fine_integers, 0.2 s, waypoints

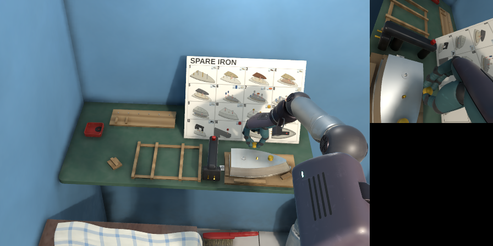R 457 -265 937, 1 -1 -100, 93 36 0, 10, tips 15 34 124, 24 58 125, 7 60 125, -10 42 56, -22 42 51. Base. Camera -202 623 2014, 56 -48 -67, -66 -75 0
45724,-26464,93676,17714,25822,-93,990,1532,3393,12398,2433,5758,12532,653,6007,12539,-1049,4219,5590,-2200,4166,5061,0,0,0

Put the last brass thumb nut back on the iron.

45714,-24972,93620,11322,29197,-52,0,1617,4506,12059,2303,5213,12355,628,5432,12319,-1071,4241,5565,-2142,4122,5143,4,-10,-4
